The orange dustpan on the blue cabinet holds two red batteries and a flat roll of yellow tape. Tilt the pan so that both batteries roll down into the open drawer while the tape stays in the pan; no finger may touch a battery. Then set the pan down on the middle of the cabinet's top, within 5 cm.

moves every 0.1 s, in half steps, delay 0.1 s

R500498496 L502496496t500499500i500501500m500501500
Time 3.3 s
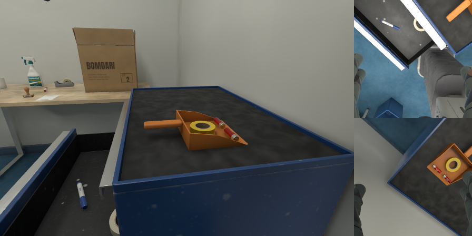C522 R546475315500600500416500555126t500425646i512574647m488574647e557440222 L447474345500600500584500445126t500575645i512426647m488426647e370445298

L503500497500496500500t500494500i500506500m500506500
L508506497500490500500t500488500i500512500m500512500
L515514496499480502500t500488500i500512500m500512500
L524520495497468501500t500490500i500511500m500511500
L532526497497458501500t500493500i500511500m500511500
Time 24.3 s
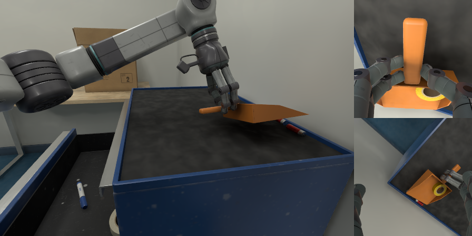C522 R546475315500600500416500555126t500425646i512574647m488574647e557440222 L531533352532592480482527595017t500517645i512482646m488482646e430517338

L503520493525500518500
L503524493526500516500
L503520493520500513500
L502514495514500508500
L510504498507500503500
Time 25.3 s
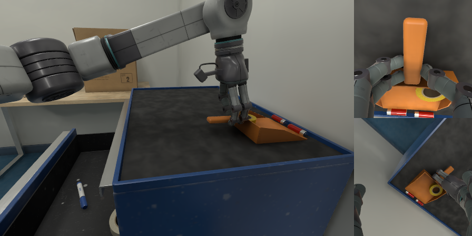C522 R546475315500600500416500555126t500425646i512574647m488574647e557440222 L537539353518598501480503598017t500517645i512482646m488482646e438511336

L516496503
L511496500
L507498499
hold
L499496497
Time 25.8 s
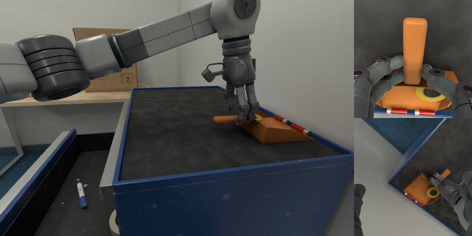C522 R546475315500600500416500555126t500425646i512574647m488574647e557440222 L541540353518598501480502598017t500517645i512482646m488482646e442510335

hold
hold
hold
hold
L496496498
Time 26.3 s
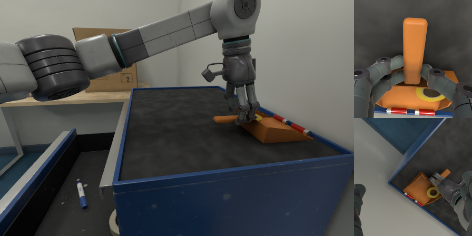C522 R546475315500600500416500555126t500425646i512574647m488574647e557440222 L541539353518598501480502598017t500517645i512482646m488482646e442510335

hold
Lt500470485i500527487m500528486
hold
hold
L499500497501500494500
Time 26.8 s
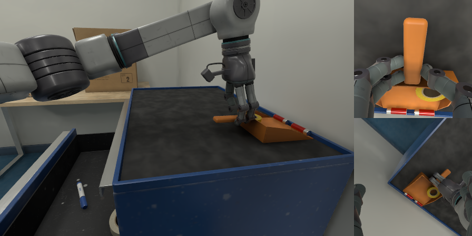C522 R546475315500600500416500555126t500425646i512574647m488574647e557440222 L540539354518598501480502598017t500517645i512483646m488483646e442510335

L497504497502500486500
L493504497504500476500
L490500498508500466500
L502484501507500468500
L514470502503500477500
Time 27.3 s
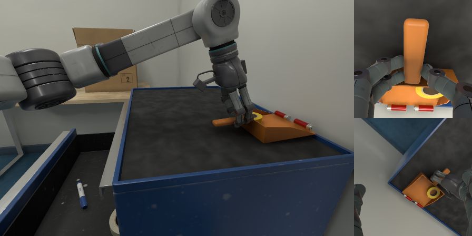C522 R546475315500600500416500555126t500425646i512574647m488574647e558440222 L540540354538592506480502598017t500518645i512483646m488483646e430517338

L518470499501500487500
L510484498
L505490498500500504500
L503488499498500510500
L505482498498500514500
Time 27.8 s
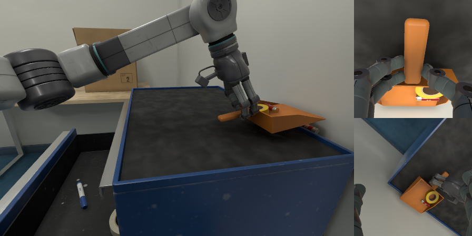C522 R546475315500600500416500555126t500425646i512574647m488574647e557440222 L543536354541591506480502598017t500518645i512483645m488483646e431516338

L505480498497500516500
Lt500469483i500526488
hold
L498496499
L498494499500500500500
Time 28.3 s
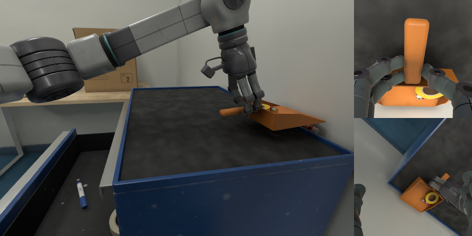C522 R546475315500600500416500555126t500425646i512574647m488574647e558440222 L544534354533594504480503598017t500518645i512483645m488483646e438511336

hold
hold
L489494495504496502500
L476492494505492502500
L455488493505486502500
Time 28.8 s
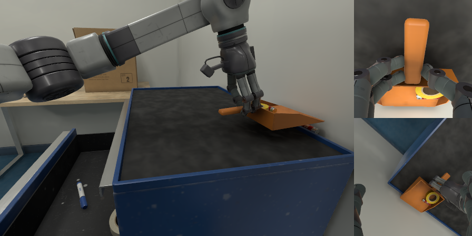C522 R546475315500600500416500555126t500425646i512574647m488574647e558440222 L543533354531595506478501598017t500518645i512483645m488483646e438511336

L436488491504480502500
L419488490504474502500
L406490489503468503500
L397492490501466503500
L392496492499464502500
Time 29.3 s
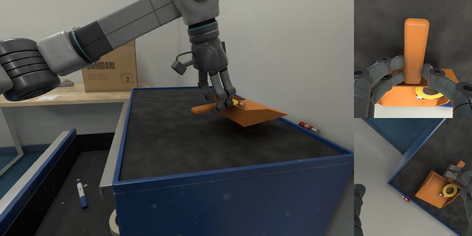C522 R546475315500600500416500555126t500425646i512574647m488574647e558440222 L523531353527595516457497590017t500518645i512483645m488483646e423511340

L388496492500462500500
L390496493500462500500
L391496493499462502500
L393496494499462502500
L395496495499462502500
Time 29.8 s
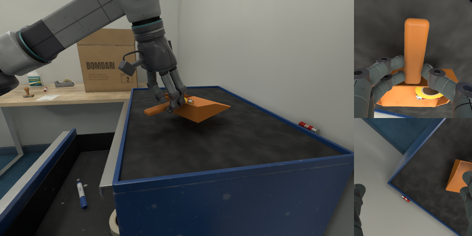C522 R546475315500600500416500555126t500425646i512574647m488574647e558440222 L494531351520595524429497570017t500518645i512483645m488483646e399513339

L395496495499462502500
L397496496500464500500i500525489
L398498499500464500500
L395496500499462502500
L400496499499462502500
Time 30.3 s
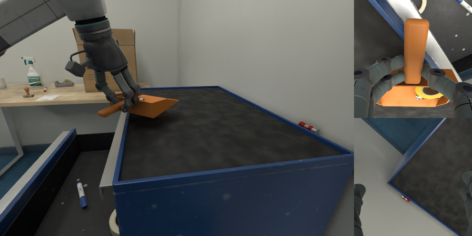C522 R546475315500600500416500555126t500425646i512574647m488574647e558440222 L466531352511595529409498542017t500518645i512483646m488483646e375512332

L402496500502464501500
L401498502502464501500
L402508505500464500500
L411524504500466500500
L421550505499470502500
